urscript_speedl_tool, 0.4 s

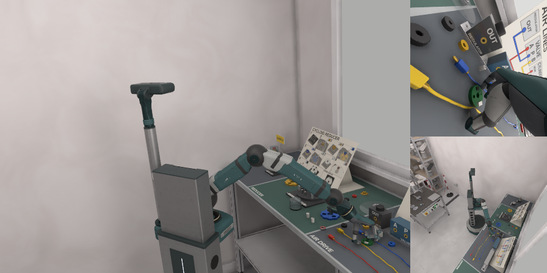R 575 904 1311, 4 93 -37, 100 0 9, 34, tips 15 13 110, 16 80 110, 6 44 72. Base. Camera 906, -3 28 96, 99 11 0

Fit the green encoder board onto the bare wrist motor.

speedl(in_tool([-0.001, 0.002, 0.005, -0.11, -0.27, -0.25]), a=5)
rq_move(165)
set_thumb([0.000, 0.000, 0.000])
set_index([0.000, 0.000, 0.000])
set_middle([0.000, 0.000, 0.000])
set_base([0.000, 0.000, 0.000])
